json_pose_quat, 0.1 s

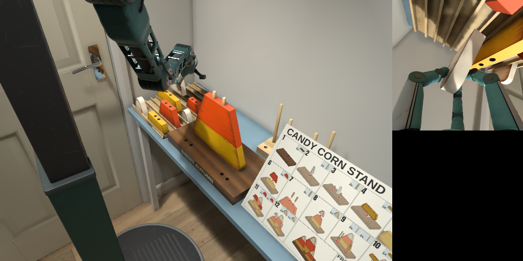R 426 444 135, -13 63 -76, -99 -13 6, 23, tips 0 -28 153, 14 8 150, -13 8 150. Base. Camera -94 -629 780, 39 67 -63, 86 -51 -2
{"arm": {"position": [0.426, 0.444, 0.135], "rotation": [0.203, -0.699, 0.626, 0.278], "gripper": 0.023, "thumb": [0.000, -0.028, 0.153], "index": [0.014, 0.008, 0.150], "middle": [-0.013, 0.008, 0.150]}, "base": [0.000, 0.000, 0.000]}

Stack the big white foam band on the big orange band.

{"arm": {"position": [0.414, 0.429, 0.176], "rotation": [0.203, -0.700, 0.626, 0.278], "gripper": 0.008, "thumb": [0.000, -0.012, 0.147], "index": [0.008, -0.001, 0.146], "middle": [-0.007, 0.000, 0.146]}}
